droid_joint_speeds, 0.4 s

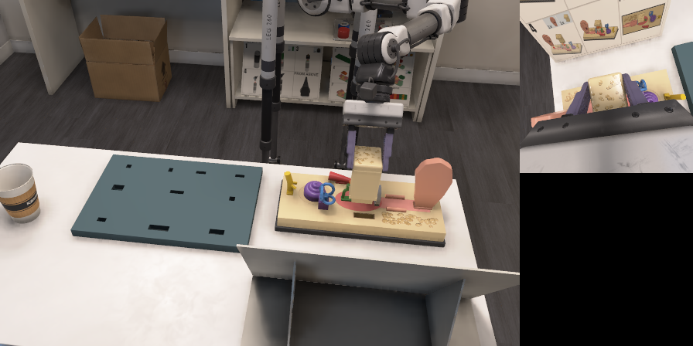R joints -65 99 85 101 105 62 -41, 870 126 179, 63 0 -78, 0 -100 0, 56. Torso joints 521. Base. Camera 1654 15 813, -75 -10 -65, -13 99 0

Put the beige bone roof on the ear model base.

[-0.05, -0.10, 0.10, 0.03, 0.11, -0.09, 0.00, 0.58, 0.000, 0.000, 0.000, 0.000]
